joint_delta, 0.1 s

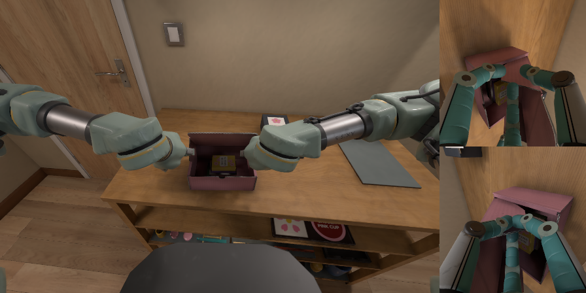R joints 103 30 -104 134 -161 107 105, 498 -105 139, 66 0 -75, -63 53 -56, 0, tips 0 -7 146, 6 2 146, -9 5 146. L joints 106 36 -100 140 -158 110 102, 473 134 169, 66 0 -75, 64 53 56, 23, tips 0 20 147, 17 -10 147, -16 -9 147. Torso joints 297. Base. Head 1 42. Camera 109 0 528, 74 1 -67, 2 -100 0

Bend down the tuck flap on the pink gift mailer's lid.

R500500501499503499499501t500511494i484492489m516491490 L518598533481596459427541t500524500i521488500m478488500 B500500500 E500500
